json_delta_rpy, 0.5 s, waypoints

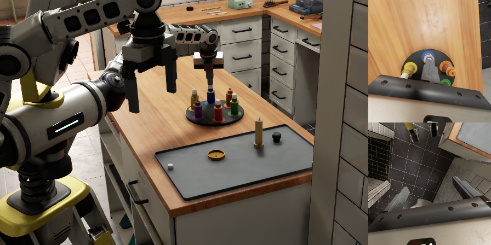R 404 4 431, 0 0 -100, 0 100 0, 110. L -18 817 109, -13 23 -96, 87 50 0, 0. Base. Camera 1071 -747 848, -56 71 -43, 80 60 -5

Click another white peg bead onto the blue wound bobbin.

{"right": {"position": {"x": -0.1, "y": 0.4, "z": 0.6}}, "left": {"position": {"x": -0.2, "y": -0.1, "z": 8.8}, "rotation": {"roll": -0.3, "pitch": 0.0, "yaw": 0.0}}, "base": {"forward": -0.1, "left": 0.0, "turn_left": 0.0}}
